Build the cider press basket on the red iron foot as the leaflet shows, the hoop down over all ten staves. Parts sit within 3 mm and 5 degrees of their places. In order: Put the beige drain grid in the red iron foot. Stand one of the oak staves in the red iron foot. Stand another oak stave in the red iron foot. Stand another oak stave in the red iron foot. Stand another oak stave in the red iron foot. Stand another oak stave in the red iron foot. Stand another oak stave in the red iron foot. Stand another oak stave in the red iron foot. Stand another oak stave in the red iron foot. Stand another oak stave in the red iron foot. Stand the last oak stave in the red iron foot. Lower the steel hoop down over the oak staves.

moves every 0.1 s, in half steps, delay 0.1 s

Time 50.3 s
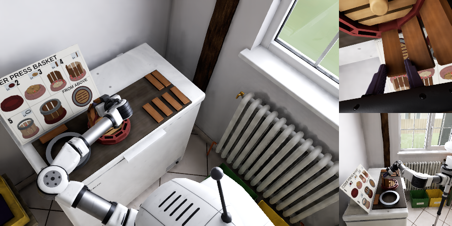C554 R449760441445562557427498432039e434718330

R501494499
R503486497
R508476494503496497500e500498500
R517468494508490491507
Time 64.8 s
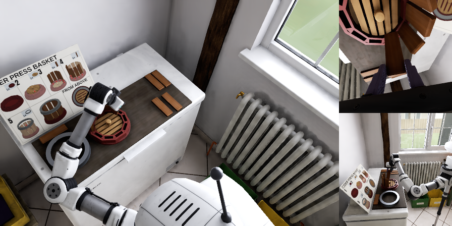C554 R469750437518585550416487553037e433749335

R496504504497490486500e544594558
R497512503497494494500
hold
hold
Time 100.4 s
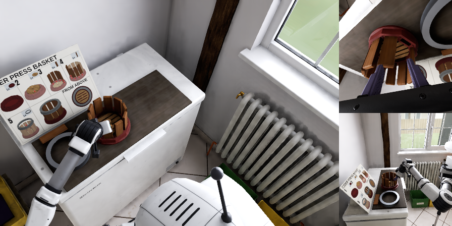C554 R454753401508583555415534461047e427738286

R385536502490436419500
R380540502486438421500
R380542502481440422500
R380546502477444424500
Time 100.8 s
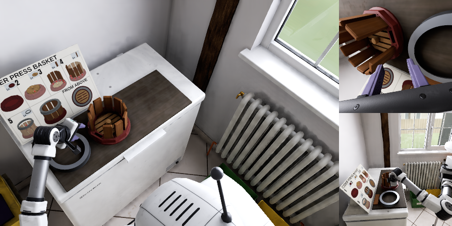C554 R430761401529577557472564428047e427749286

R381548503473446422500
R384548503469446421500
R391546504464448422500
R407542503465454428500
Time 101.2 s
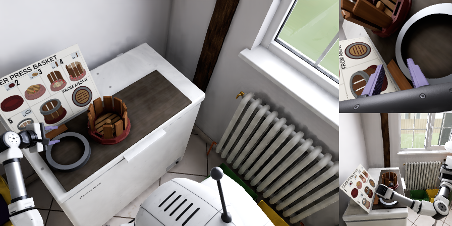C554 R405771402549566557537544418047e426752298

R426536503467462436500
R451528502474472452500
R472518503482482470500
R489506503490492487500
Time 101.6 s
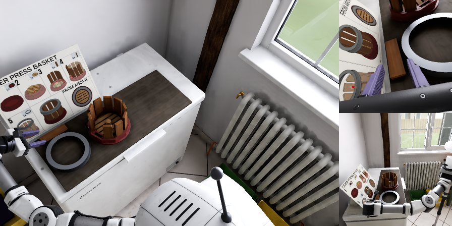C554 R391778402561555558567504426047e427751314

R497500503
R500500500
hold
R500502500
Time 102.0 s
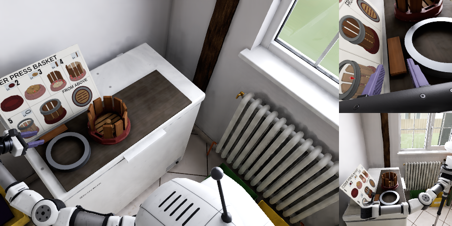C554 R390779402561555557568500427047e428750315

R503508503
R506516508
R509526511
R509532511
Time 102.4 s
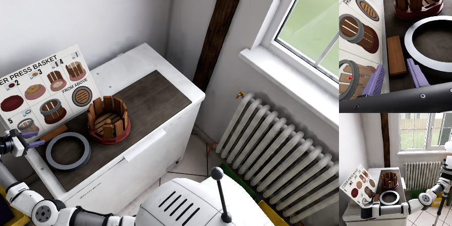C554 R391781403561555557568500427047e428752316

R507528507
R504518504500500500479
hold
R500502500
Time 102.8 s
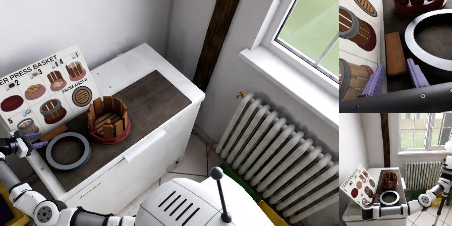C554 R392786405561555557568500427047e428754316

hold
hold
hold
hold
Re501510504
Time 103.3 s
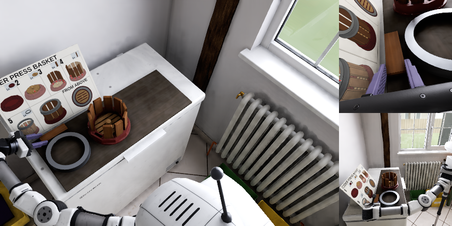C554 R392786405561555557568500427037e428754316

hold
Re506522508
hold
R500498500e506518508
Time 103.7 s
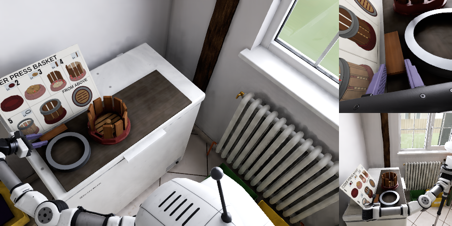C554 R392786405561555557568500427037e429758317

R500490497499498499500e503512500
R504480496496494496500
R508466494484486487500
R516454496472474477500
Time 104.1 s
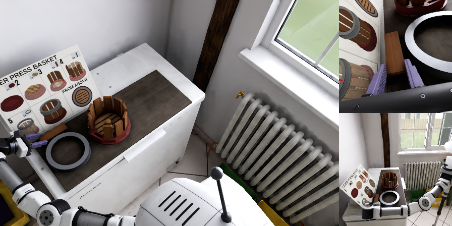C554 R393783404560555558571496429037e429759315

R527448496456458468500
R538448496445444459500e494500446
R552450496439436453500e496500445
R559454497438432449500
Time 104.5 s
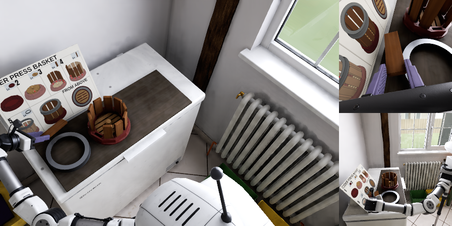C554 R399773403555560557583458464037e428758305

R564458496439430448500
R566458496441426449500
R569460496442424448500
R574460497442420448500
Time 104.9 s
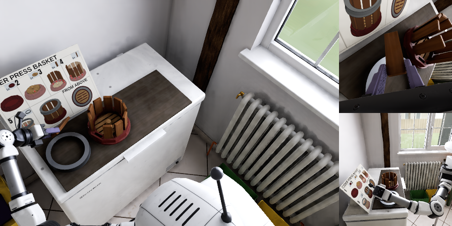C554 R413764402548567556564429530037e427753294

R575464496445418448500
R575466496446416449500
R572468498449414449500
R572470501449412449500
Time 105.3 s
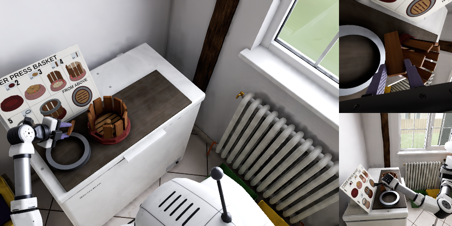C554 R429756402540573555503439579037e427740286

R568476503453410451500
R564480504457410452500e513418487
R554486506462418456500
R542494506469430463500
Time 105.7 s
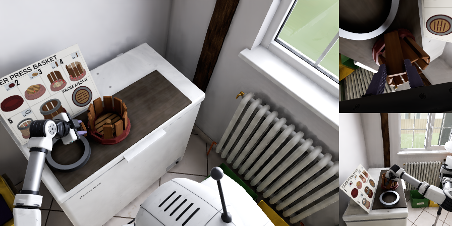C554 R443751402532579553436477573037e429722283

R528498506479448473500
R516500504487466482500
R506500503493482490500
hold
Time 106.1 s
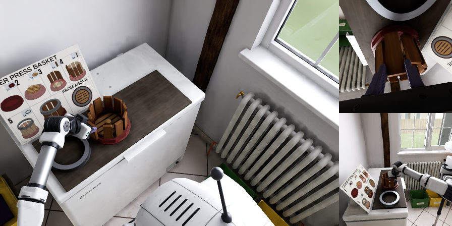C554 R448751403528581551413499549037e432714283

hold
hold
R507500513
R513500524500502500500
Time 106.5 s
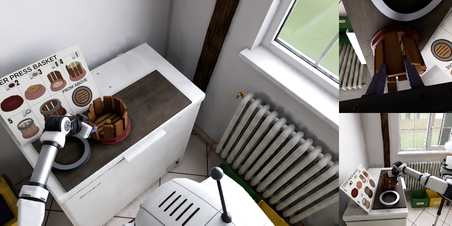C554 R448751403528581551412500548037e431713284

R514504525
R510506518
R506508508
R503514503
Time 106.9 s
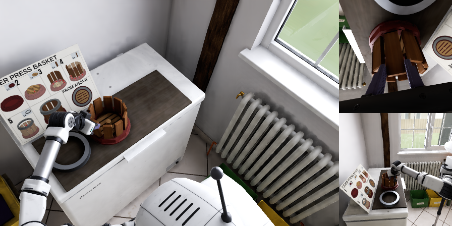C554 R450752408528581551413500549037e431713288

R501522501499500501500
R500526503
R501526504496500501500
R503524503
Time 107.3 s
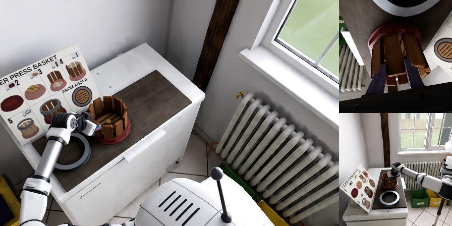C554 R451757408528582550413500549037e431714289

R501516501
hold
hold
R500500500500500500510
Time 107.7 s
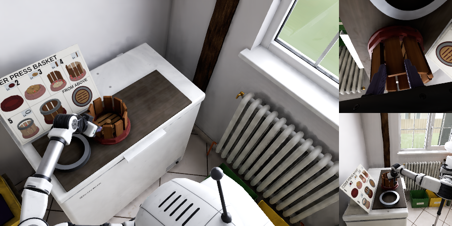C554 R451759409527583549413500549037e430714290

R500500500500500500504
hold
R499494496
R496488493
R489478486499500501500
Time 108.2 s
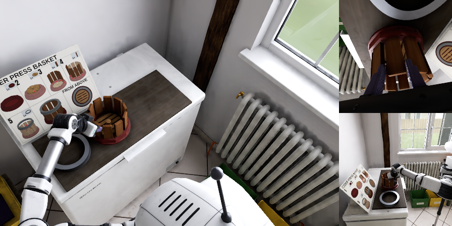C554 R451758408527583549413500549041e431714289

R479472482497502503497
R458476480493504507500
R436486482487506510500
R412506489480510514500e497496534
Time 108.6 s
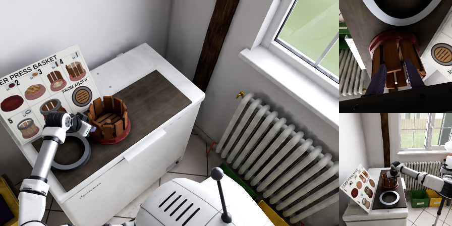C554 R442753404525586544414499551038e432711288

R393528495475512517500
R384550497475514517500
R385560499475514517500
R401564500477512517500
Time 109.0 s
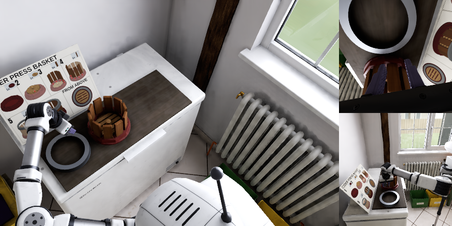C554 R419762403518595526420499560038e430713300

R419562502480510514500
R446552500486506511500
R469536500490504507500
R486518500
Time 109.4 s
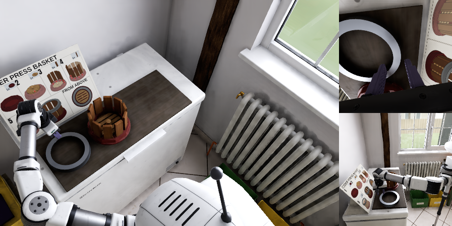C554 R407772403512598514423500564038e430716309

hold
hold
hold
R500508500
R500518500
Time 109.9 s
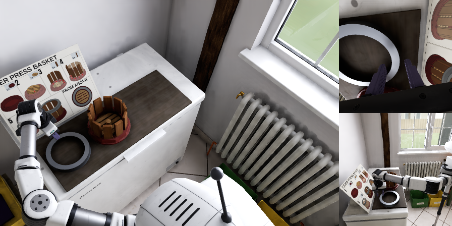C554 R406774403511598514423500564038e430716310

R500532500
R500542500
R500544500
R500538500
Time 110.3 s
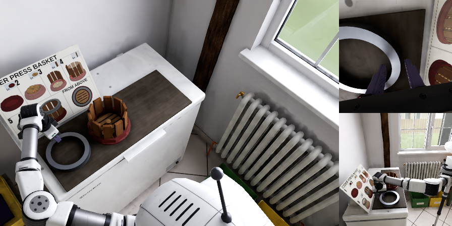C554 R406782403511598514423500564038e429720310

R500528500
R500518500
R500510500
hold
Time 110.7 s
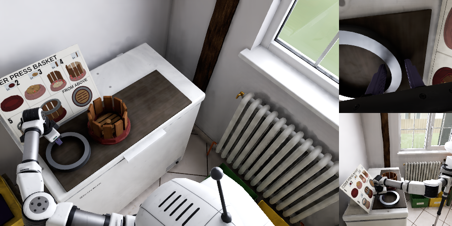C554 R406786403511598514423500564038e428722310

hold
R500500500499500501471
hold
R500498500500500500500
hold
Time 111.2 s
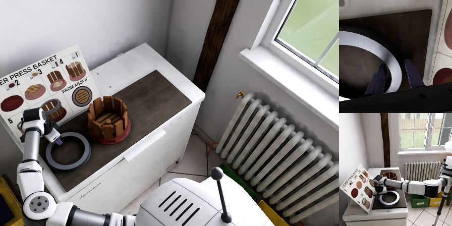C554 R406786403511599513423500564031e428722310

hold
hold
hold
R500492500
R500482500
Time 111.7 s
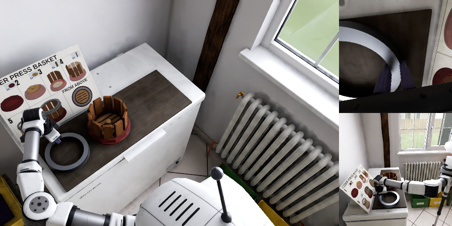C554 R406786403511598513423500564017e428722310

R500460500
R501438499
R503412500
R504396501
